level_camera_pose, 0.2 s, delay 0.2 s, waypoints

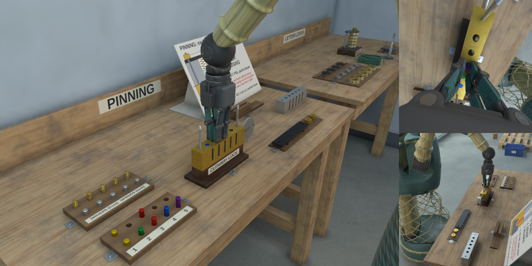R 46 445 855, 1 100 0, 77 -1 -64, 12. Camera 564, 0 46 89, 100 1 0
R512611464501600500577499436012

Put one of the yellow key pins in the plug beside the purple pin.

R512610464500600499577499436020
